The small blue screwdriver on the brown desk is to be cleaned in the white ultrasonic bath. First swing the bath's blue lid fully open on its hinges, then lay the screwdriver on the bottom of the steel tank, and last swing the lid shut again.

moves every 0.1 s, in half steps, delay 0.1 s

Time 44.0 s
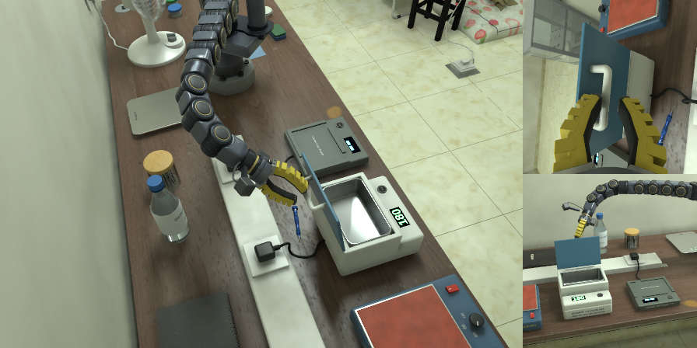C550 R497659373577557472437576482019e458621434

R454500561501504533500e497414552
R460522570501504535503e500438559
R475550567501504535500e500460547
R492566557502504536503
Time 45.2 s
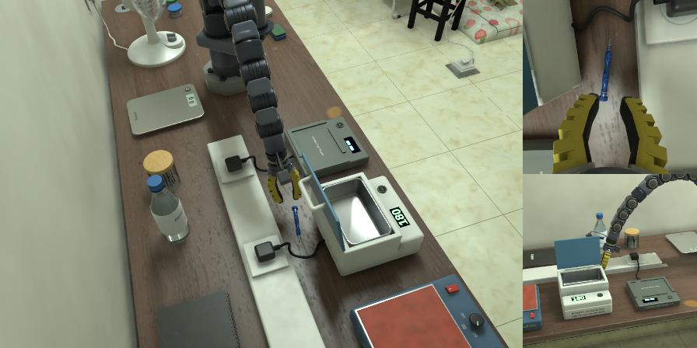C550 R496695397514594469401512492024e478610444

R508520500
R502508502
R500500500500500500500
hold
R502502498
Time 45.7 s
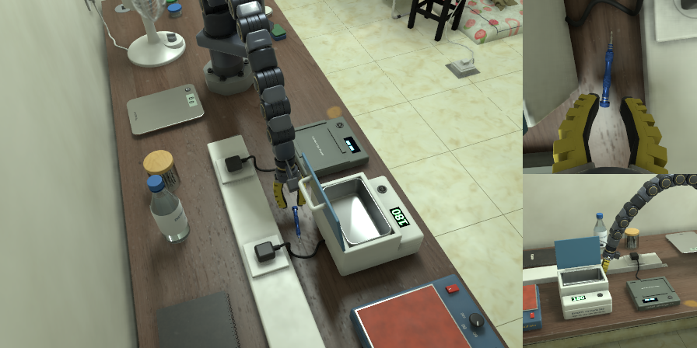C550 R498699397509595470400507494024e484615443

R503518493
R506532489
R507540484
R505544485
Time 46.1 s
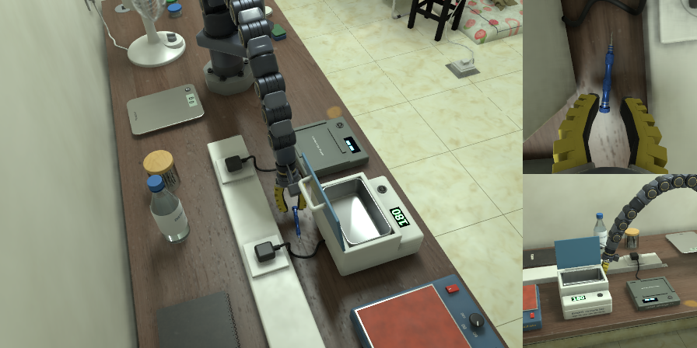C550 R498703396509595470400507494024e484619442

R504538491
R502522491
R501512496500502500500
R502508500500502500475
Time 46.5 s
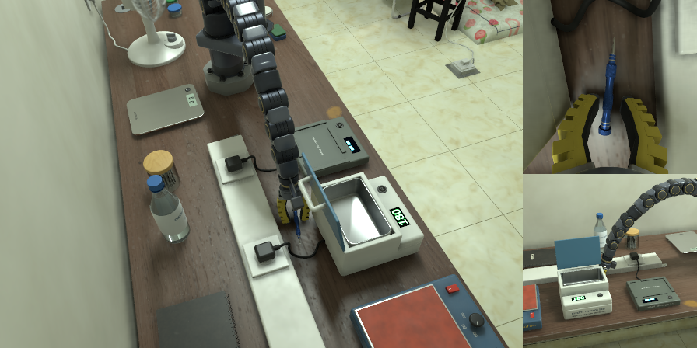C550 R499710393509595470400507494025e485626440

hold
hold
hold
hold
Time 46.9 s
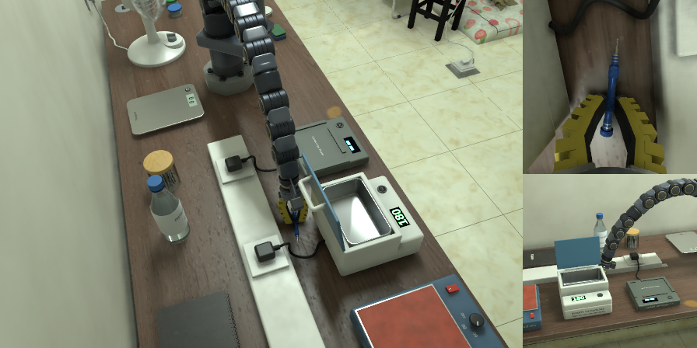C550 R499710393508595469400507495008e485627440

hold
hold
hold
hold
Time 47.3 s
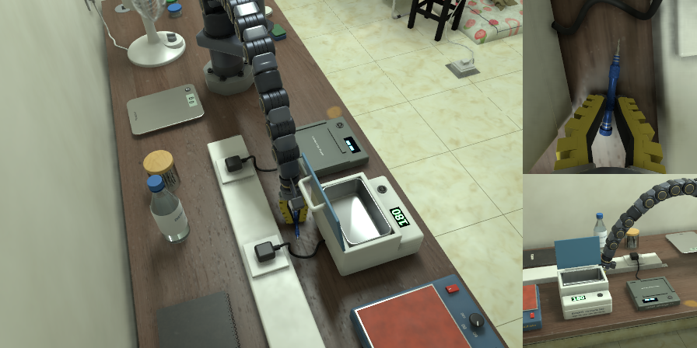C550 R499710393508595469400507495006e485626440

hold
R495494507
R495474513
R494444518
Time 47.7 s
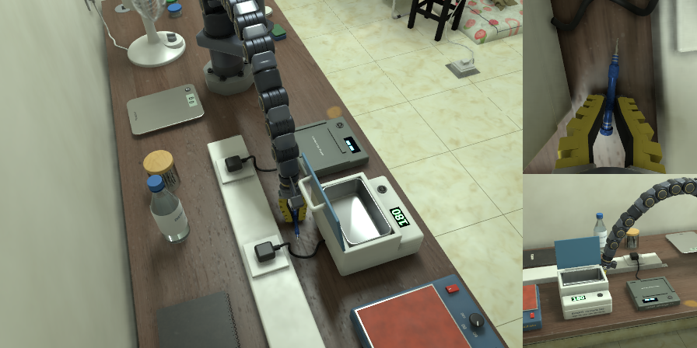C550 R499709394508595470400507495005e485626440

R494422528
R493416544500496502500
R496416556500492502500
R498424568501492504500
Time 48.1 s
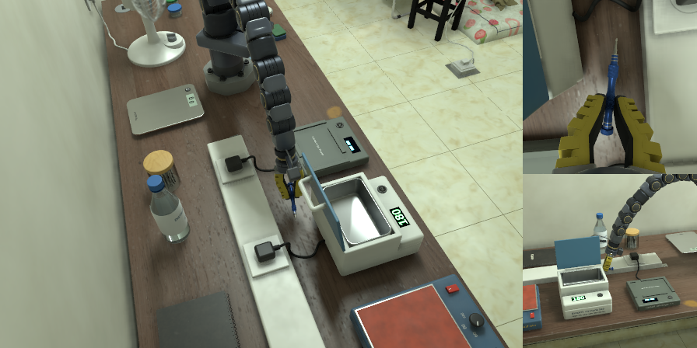C550 R498692401509595469400507492004e484610446

R502432577501492504500
R513438579501490504500
R531444569500490502500
R555460527500490502500
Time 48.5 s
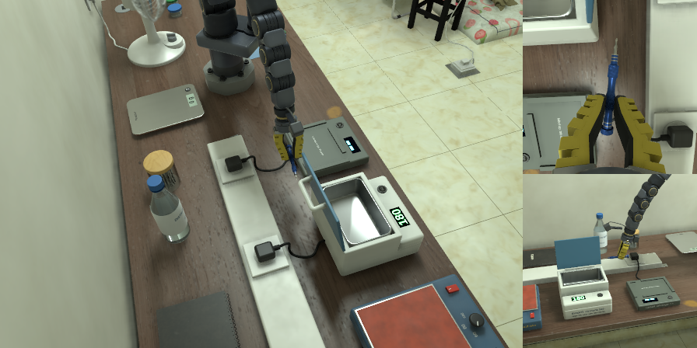C550 R500677418508595469401504485004e485592459

R574478482500490502500
R574496445498490502500
R566506426498490502500
R555512423498490502500
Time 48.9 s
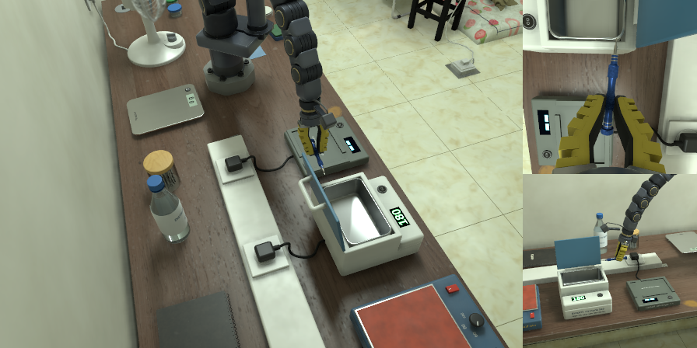C550 R514674412509595470402502478004e494591460

R547514424498492502500
R539514432498494502500
R530512440
R526510447500496500500
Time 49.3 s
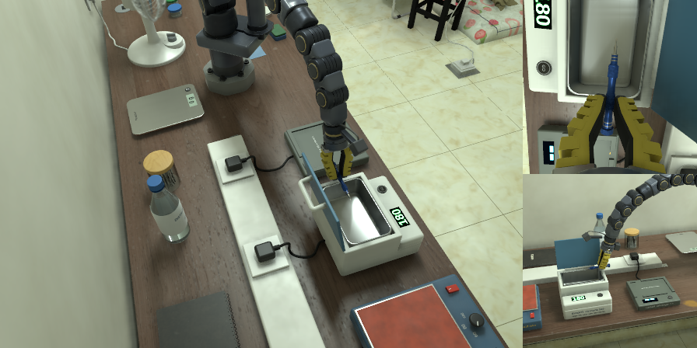C550 R524677396508595470404500473004e499604450

R522510452
R518512461
R512512471
R508508482
